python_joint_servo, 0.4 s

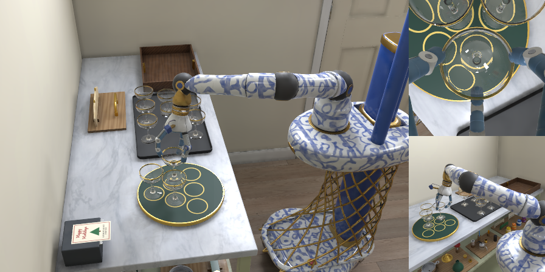R joints -31 68 -71 69 82 80 32, 691 61 134, 20 27 -94, 41 -90 -17, 71, tips 0 -49 146, 42 26 146, -27 16 146. Torso joints 586. Camera 923 1262 1135, -22 -77 -60, -96 26 1
arm.servo_j([-0.546, 1.184, -1.239, 1.204, 1.437, 1.403, 0.560])
arm.gripper.move(0.071)
arm.move_thumb(0.000, -0.049, 0.146)
arm.move_index(0.042, 0.026, 0.146)
arm.move_middle(-0.027, 0.016, 0.146)
torso.move(0.586)

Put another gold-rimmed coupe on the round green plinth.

arm.servo_j([-0.548, 1.186, -1.231, 1.213, 1.448, 1.390, 0.548])
arm.gripper.move(0.056)
arm.move_thumb(0.000, -0.040, 0.146)
arm.move_index(0.030, 0.016, 0.144)
arm.move_middle(-0.019, 0.012, 0.144)
